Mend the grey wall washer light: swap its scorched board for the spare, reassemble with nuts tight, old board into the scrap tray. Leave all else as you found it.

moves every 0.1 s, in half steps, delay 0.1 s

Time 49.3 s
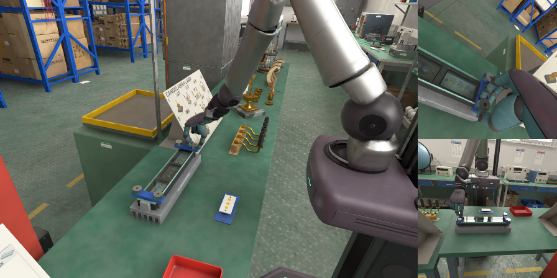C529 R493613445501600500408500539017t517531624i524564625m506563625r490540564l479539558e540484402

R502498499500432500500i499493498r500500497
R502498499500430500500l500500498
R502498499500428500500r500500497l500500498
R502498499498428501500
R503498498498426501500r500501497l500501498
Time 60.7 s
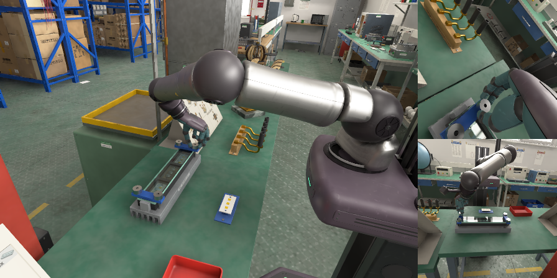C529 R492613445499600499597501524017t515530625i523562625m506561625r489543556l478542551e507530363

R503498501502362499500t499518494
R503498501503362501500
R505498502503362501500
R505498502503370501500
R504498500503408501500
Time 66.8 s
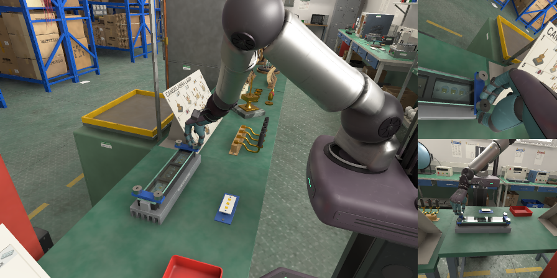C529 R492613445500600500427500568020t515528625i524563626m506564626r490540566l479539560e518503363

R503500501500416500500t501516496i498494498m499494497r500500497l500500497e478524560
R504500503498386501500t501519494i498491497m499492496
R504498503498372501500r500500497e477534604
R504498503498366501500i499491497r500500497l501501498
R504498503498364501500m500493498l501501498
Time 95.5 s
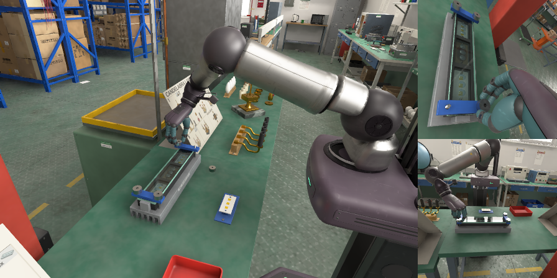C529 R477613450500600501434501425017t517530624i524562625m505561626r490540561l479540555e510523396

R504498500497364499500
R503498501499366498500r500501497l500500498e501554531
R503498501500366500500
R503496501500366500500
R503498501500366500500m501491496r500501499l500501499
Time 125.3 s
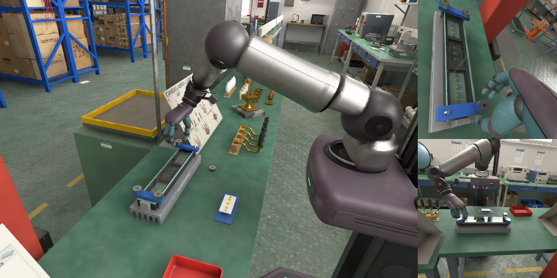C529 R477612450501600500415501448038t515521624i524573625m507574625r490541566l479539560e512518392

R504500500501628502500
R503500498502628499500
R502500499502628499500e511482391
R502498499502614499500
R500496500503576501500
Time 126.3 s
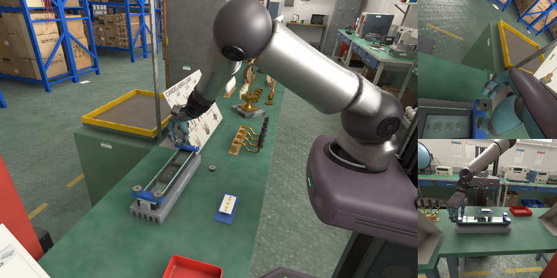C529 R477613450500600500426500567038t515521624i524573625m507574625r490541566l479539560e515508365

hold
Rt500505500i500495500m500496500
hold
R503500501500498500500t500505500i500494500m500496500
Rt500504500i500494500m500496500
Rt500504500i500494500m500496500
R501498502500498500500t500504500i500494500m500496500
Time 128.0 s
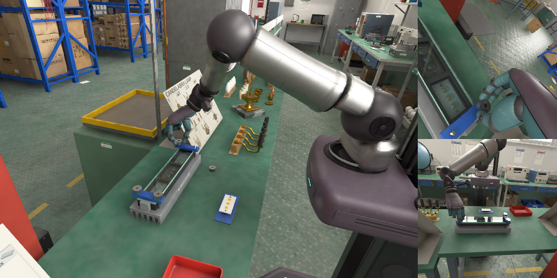C529 R477613450500600501403501475017t516529624i524561626m506561624r490540563l479539557e512515386

R504498503497364499500r500500497
R503498501497366499500r500500497l500500498
R503498501498366501500
R503498501498364501500t499517495m500494498r500501497l500500498
R503498501500364500500
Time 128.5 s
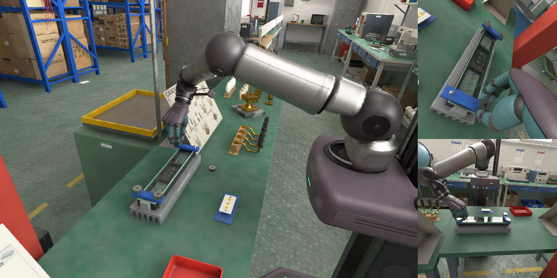C529 R477613450500600501469500405017t516530624i524561626m506562625r490540559l479540553e511527402

R503498501499364498500e496552514
R500498500501366497500r499501499l500501499
R500498500501366497500
R499498498502366499500
R501496497500364500500r500501499l500501499
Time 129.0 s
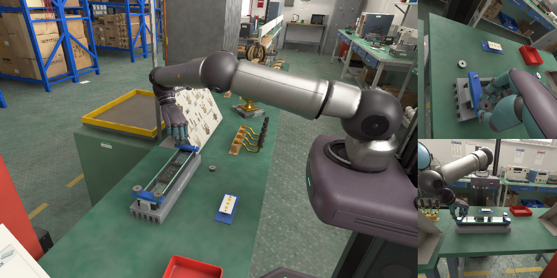C529 R477613450499600500563500422017t514530624i524561626m506563625r490542557l478541552e509537403

R501496497500364500500
R501496497501364497500e482490368
R501496497501364497500e488498351
R501496497502364499500e498506339
R502494499502364499500e509508339
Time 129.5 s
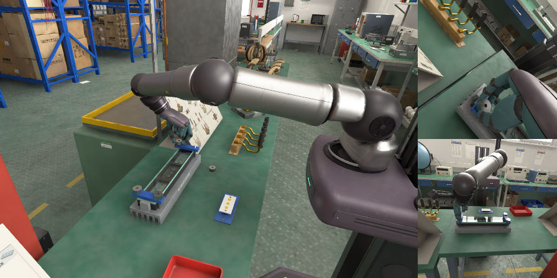C529 R477613450499600499599501510017t515530624i524561626m506562625r490543556l478542551e505537380

R503494498503364501500e521496351
R503494498503364501500
R503492498503364501500
R503492498503364501500
R504494500503372501500
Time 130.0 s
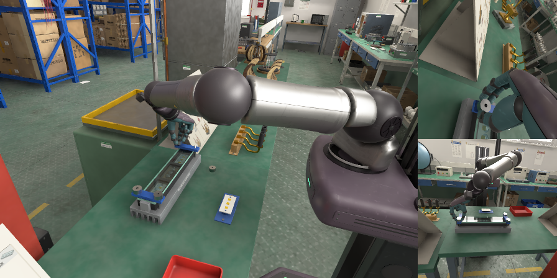C529 R477612450500600498545502589017t514530624i524561626m506563625r490543556l478542551e509532352

R504496500505410502500t503517494i498489496r500501500
R504496500504452503500
hold
hold
R503498501501500502500t502511497i499492497m500496498
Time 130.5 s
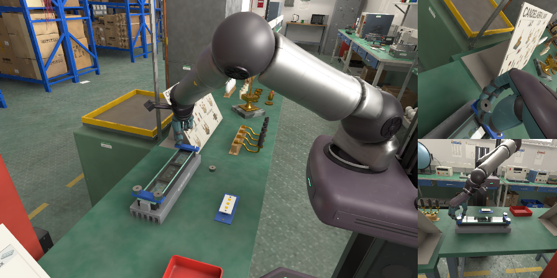C529 R477612450501600500486500599016t514531624i524561626m506563625r490543556l478542551e515513355

Ri499491497
R503488501
R503472501500502500500
R501454502500516500500
R500440500500540500500
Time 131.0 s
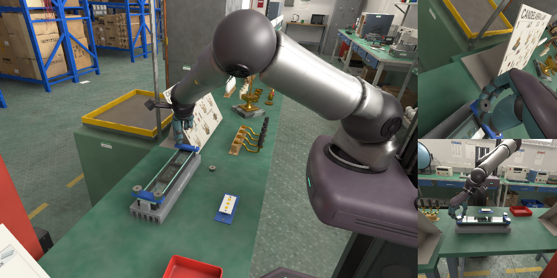C529 R477610450501600500486500599017t515530624i525561626m506563625r490543556l478542551e515512354

R499446498500566500500
R499464498500590500500t502513496
R499484498500604500500t502514496i497490497m500495498
R499498498500610500500t502516495m500494498
R502502499500612500500t502517495i497489496
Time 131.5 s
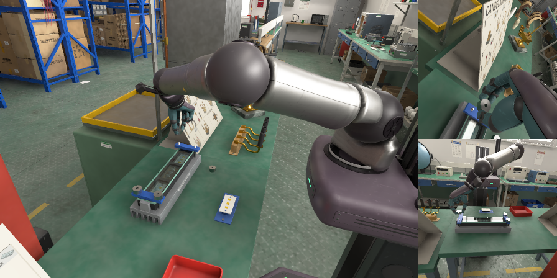C529 R476601449500600500534500594017t515530624i525561626m506563625r490543556l478542551e512525348

R502504499499612498500
R502504499499614498500
R502504499499614498500
R502504499499614498500
R502502499498612501500
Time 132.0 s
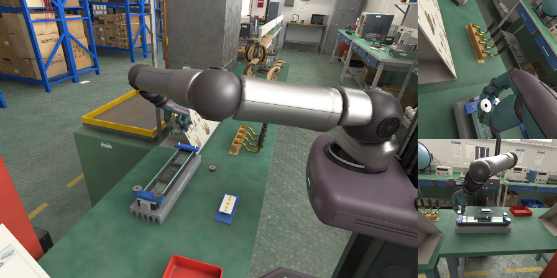C529 R476602449500600501592500539016t514530624i523561626m506563625r490543556l478542551e505537366

R502504499498612501500
R502502499498612501500e516486628
R502502499497612502500e527462627
R499500498497614502500e533454614
R498500497497614504500
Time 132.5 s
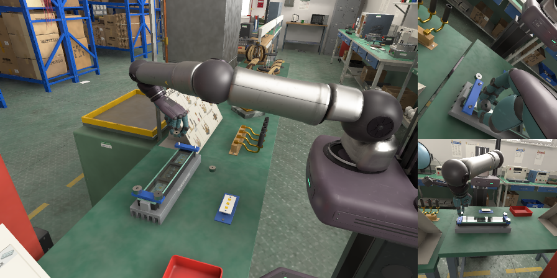C529 R475603448500600501591500458017t514530624i524561626m506563625r490543556l478542551e506537392

R497502495498614501500
R490512485498612501500
R479526475498612501500
R463544459499604503500
R448560444499590503500t504517495
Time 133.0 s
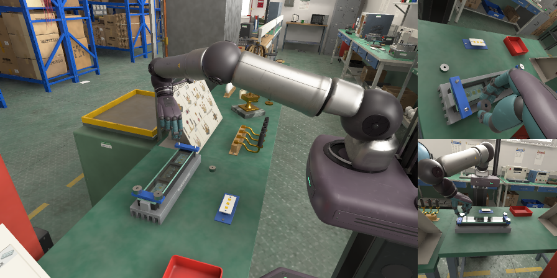C529 R473605446501600501531500405016t514530624i523561626m506563625r490543556l478542551e511530403

R437574432499574503500
R432580426499562503500
R432582423499554503500
R434580427501550502500
R443572433501542502500
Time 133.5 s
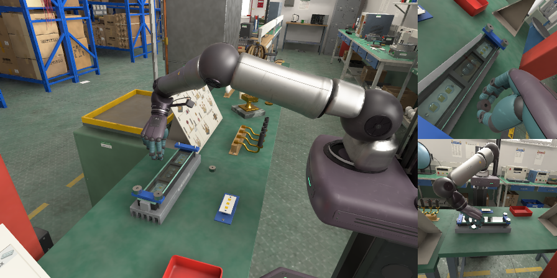C529 R461621432501600500476500403017t515530624i524561626m506563625r490543556l478542551e508531395

R457562451501532502500
R474544469501520502500
R487524484
Rt502514496i499490497m500496499
Rt502512497i499491497m500497499
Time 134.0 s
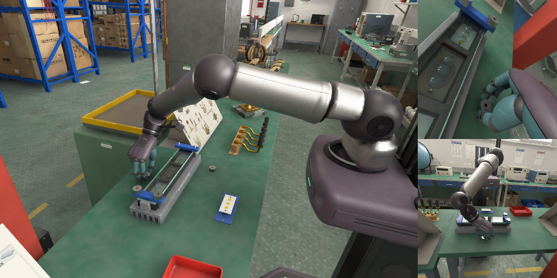C529 R452633423501600500455501411017t515530624i524561626m506563625r490543556l478542551e506536389

hold
hold
Rt501506499i499496499m500498500
Rt500501500i500501500m500500501
R503500501t500498500i500503500m500502500
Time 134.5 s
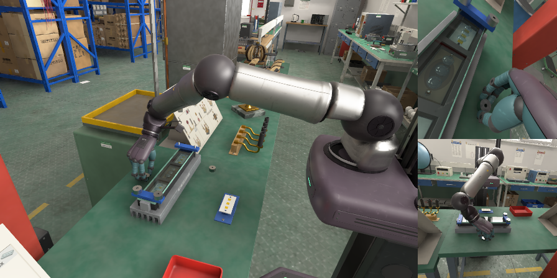C529 R451633422500600500455500411017t515529624i524561626m506563625r490543556l478542551e506536389

Rt500497500i500504500m500505500
Rt500491499i500512499m500511499r500499502l500499501
Rt500490500i500513500m500509500r500500504l501498505
Rt500490500i499513500r500499504l500499504
Rt500497500i499508500r500497504l501498504
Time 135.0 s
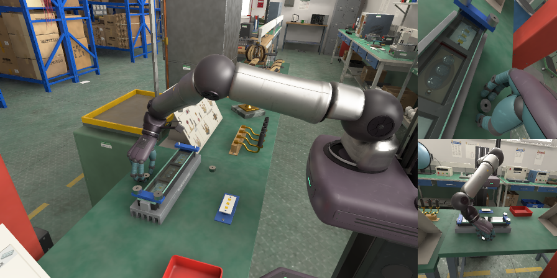C529 R451633422500600500455500411035t515522624i524571625m506572625r490543558l478540552e506536389

Rt500501500r500497504l500499504
Rt500503500i499502500r500499504l501499504
Ri500498500r500500504l500501503
Rt500502500i500501500m501499500l500500502
R502486499t501509499i500497500m500496499r500500501l500501500
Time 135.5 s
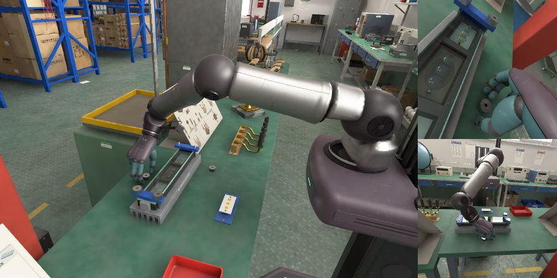C529 R451633422500600500455500411042t515519624i523579625m506573625r490540564l479539558e506536389

R502462499t501515497i500494499m500493498r500500497l501500497
R502434487498514501500t501517496i500491499m500493498
R506412465498536501500t499494501i501497500m500504501r500500501l500500501
R508412436500562500500m500506502r500500502l500500502
R510428410500586500500
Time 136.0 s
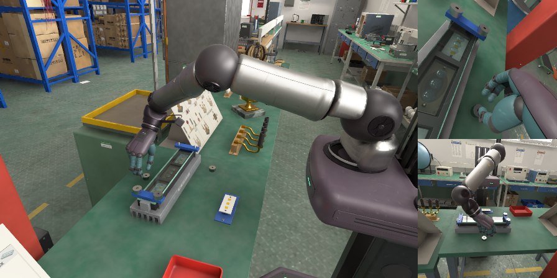C529 R451624420500600500448500414020t516534622i523571624m506567624r490540563l479539557e507528385

R512446393500602500500r500500501l500500501
R514456385500612500500
R517458386500612500500
R517462390500608500500e592432353
R517470406500594500500e585454377
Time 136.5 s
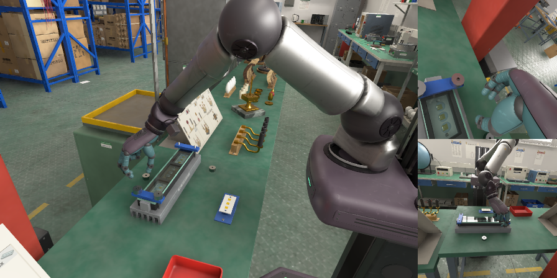C529 R453612398500600500405500470037t515521624i524573625m506573625r490540566l478539559e519505356

R512482427500574500500
R506492453501548502500
R503498476503526501500
hold
R502500499
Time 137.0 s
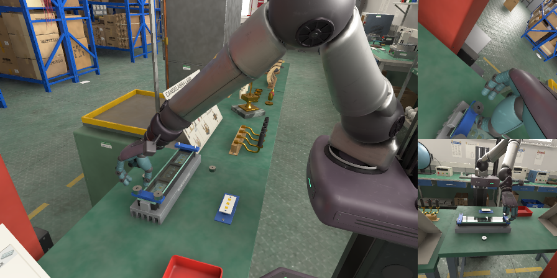C529 R455608384500600500402500520037t515521624i524573625m506573625r490540566l478539559e532498338

hold
hold
R503508501
R504518503
R504526503497500499500
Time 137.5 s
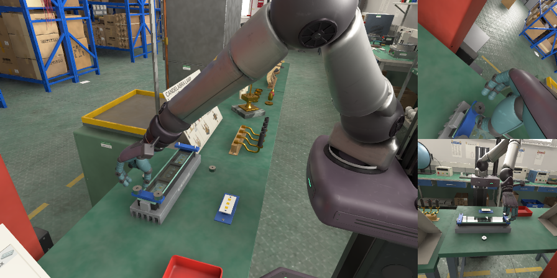C529 R455609383500600501402500521037t515521624i524573625m506573625r490540566l478539559e532498337

R504526503
hold
R503508501
hold
hold
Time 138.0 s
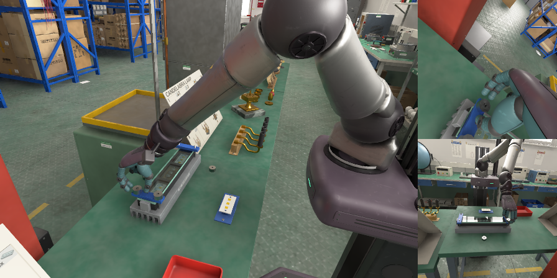C529 R455613383500600500402500521037t515521624i524573625m506573625r490540566l478539559e530501337

hold
R502498503500498500500t500506500i500496501m500495500
hold
Rt500506500i500495500m500495500
Rt500505500i500493500m500495500
R503498501500498500500t500504500i500493500m500495500
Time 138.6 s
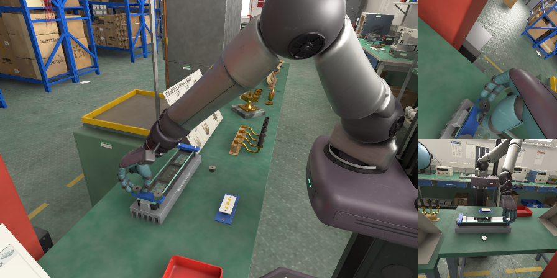C529 R455613384500600500402501521026t515527625i524568626m506568625r490540566l478539559e529501337

Rt500505500m500495500
R503498501501498502500t500499500i500493500m500495500
R503498501501492502500t500502499i499497499m500499499
R503500501500458500500t501509497i499495498m500497498
R503500501500422500500t502516495i498494497m500495497r500500497l501500497e467518535
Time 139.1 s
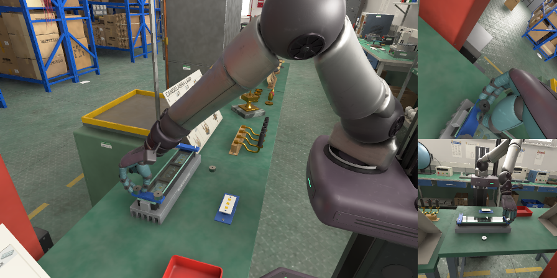C529 R455613384500600500401500517019t515528625i524562626m506563626r490540566l478539559e529502337

R502498503500396500500t502517495i499492497m500493497
R503496501498388501500t501517495i499491497r500500497
R503496501498386501500t500518495m500493498r500500497l501500498e449532569
R503496501498386501500r500500497l501500498
R503496501498386501500l500500498
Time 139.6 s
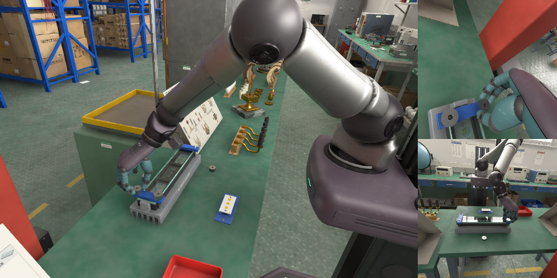C529 R455613384500600501416501445017t516530624i525562625m506562625r490540562l479539556e521506348

R503498501497386499500r500500497l500500498
R504498503499386498500
R504498503499384498500r500501497l500501498
R503498501499382498500
R504498503499378498500
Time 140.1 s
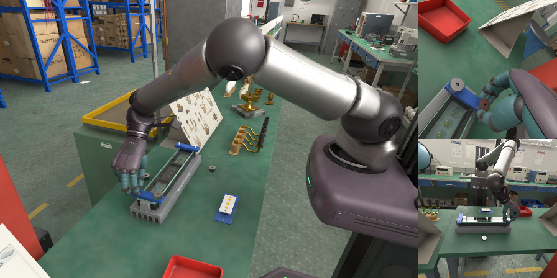C529 R455613384500600501485501401016t516530624i525562625m506562625r491540558l479540553e512515360

R504498503499374498500r499501499l500501499
R504498503500372500500
R504498503500372500500
R504498503500370500500m500493497r500502499l500501499
R503498501499370498500
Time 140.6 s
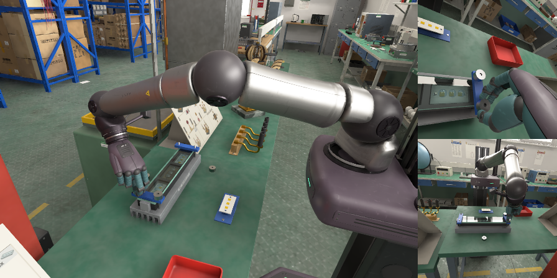C529 R455613384499600500571501430016t515531624i525562625m506562625r490541557l478541552e507529364

R503498501501370497500
R503498501502370499500
R503498501502370499500
R503498501500370500500
R503498501501368497500e551504369
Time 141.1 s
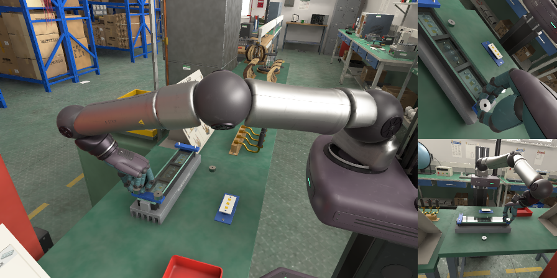C529 R455613384499600500598501519016t514530624i525561625m507562625r490543556l478542551e508535352

R503498501501368497500e567520353
R503498501502368499500e579536349
R503498501501368502500
R503498501501368502500e588500387
R503498501501368502500e582476413
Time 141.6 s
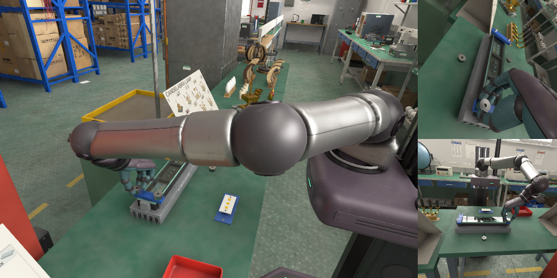C529 R455613383500600499540501592016t515530624i525561625m507562625r490543556l478542551e522537324

R503498501503370501500
R503498501501370502500
R504498503501376502500
R504498503502412503500
hold
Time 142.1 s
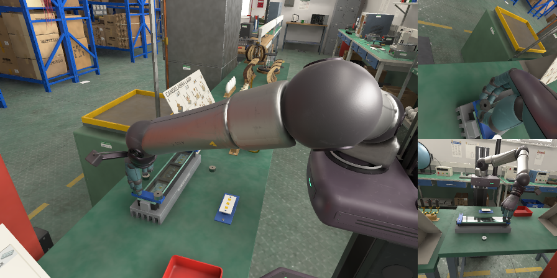C529 R455613384501600499449502586016t515530624i525561625m507562625r490543556l478542551e534522315

R503498501
R503498501501496502500
hold
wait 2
Rt500509498i499496499m500496499
R501496502t501500500i500499500m500499500
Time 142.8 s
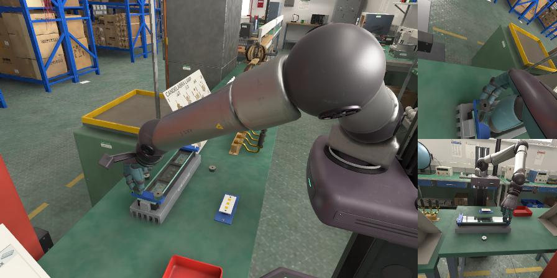C529 R455613384500600500439500579017t515530624i525562625m507562625r490543556l478542551e535514319

R501496502500502500500t500498500i500502500m500502500
R501496502500510500500t500496500i500504500m500504500
R503498501500546500500t500491500i500511500m500511500r500499502l500499501
R503496501500588500500t500491499i499510500r500497503l501497503
R502498499500620500500t500495500m500506500r500498506l500499504
R502496499500634500500i499502500r500499504l500499503
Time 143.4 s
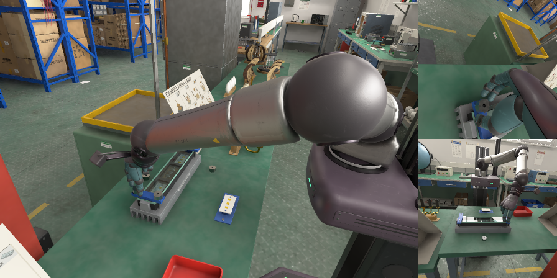C529 R455613384500600499458501591035t515521625i525571626m507571626r490542557l478541552e535524314

R504498503502636499500l501499506
R505498504502636499500r500500502
R505498504502634499500r500500502
R504498503499634498500r500500502
R504496503499632498500r500500502
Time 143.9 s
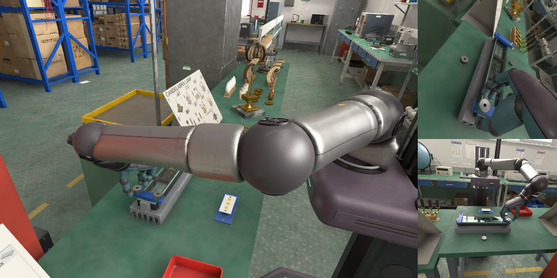C529 R455613383499600500552500585038t515520625i524573626m507573625r490541563l479539559e522543322

R505496504497632499500r500500502
R505496504497632499500r500500502
R505496504497634499500e454478631
R502494503497636499500e468460620
R502492503498640501500
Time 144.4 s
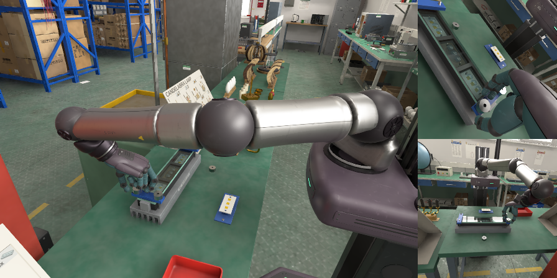C529 R455613384500600501600500505038t515520625i524573626m507573625r490540565l479539559e508544348

R501494502497640502500
R503496501497642502500
R500496500497642502500
R503496501497642502500
R503496501498640501500
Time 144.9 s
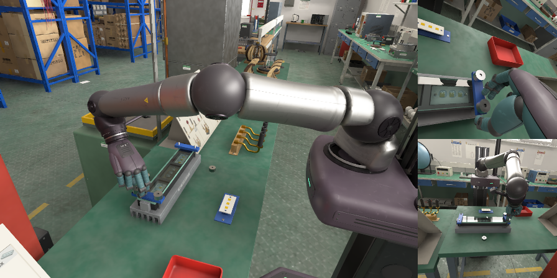C529 R455613384500600501556501417038t515520625i524573626m507573625r490541566l479539559e507533360

R503496501498638501500
R503496501498634501500
R504496503498632501500
R504498503500628500500
R504500503500628500500e548454425
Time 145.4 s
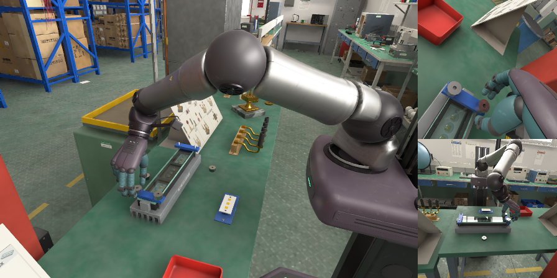C529 R455613383500600500459500409038t515520625i524573626m507573625r490541566l479539559e513518353

R504500503501628502500
R504500503503628501500
R504500503503632501500e563478408
R503500501503626501500
R502496499502590503500
